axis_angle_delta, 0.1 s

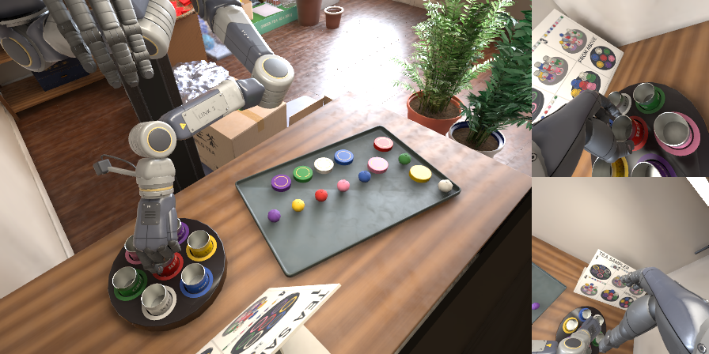R 532 -70 469, 0 0 -100, 100 0 0, 96, tips 15 -12 123, 21 106 124, 4 106 125, -13 107 122, -28 104 102. L 532 -158 69, 3 -1 -100, -85 53 -3, 25, tips 16 -19 124, 15 -73 125, 7 -45 63, -10 -43 56, -22 -42 51. Base. Camera 934 -98 624, -62 29 -73, 49 87 -8

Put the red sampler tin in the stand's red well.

right position: 0.0 0.0 0.0
left position: 0.1 0.0 -0.4; gripper: 1.1; thumb: 0.1 -1.9 -0.3; index: 0.2 1.8 -0.4; middle: 0.0 0.0 0.0; ring: 0.0 0.1 0.0; little: 0.0 0.1 0.1
base: 0.0 0.0 0.0
